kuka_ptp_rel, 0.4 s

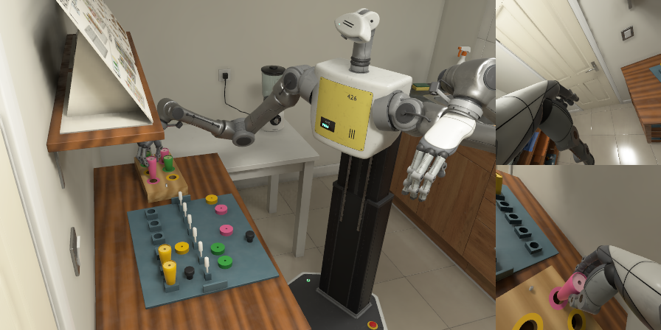R joints 6 37 28 100 43 -84 -13, 520 -631 1007, 0 0 -100, 100 -2 0, 32, tips 15 27 134, 26 75 135, 6 74 135, -11 46 60. L joints 29 93 12 117 91 -93 36, 510 483 1426, 0 0 -100, -100 0 0, 104, tips 9 10 133, 25 -112 135, 7 -113 135, -11 -113 131. Torso joints 879. Base. Camera 1328 794 1901, -60 -63 -49, -73 68 2

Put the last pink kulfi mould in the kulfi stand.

R: PTP_REL {A1 -0.67, A2 -1.97, A3 0.46, A4 -1.87, A5 -0.47, A6 2.83, A7 -2.47}
R: GRIP(16.8)
L: PTP_REL {A1 0.16, A2 0.04, A3 -0.17, A4 -0.09, A5 0.04, A6 0.02, A7 -0.04}
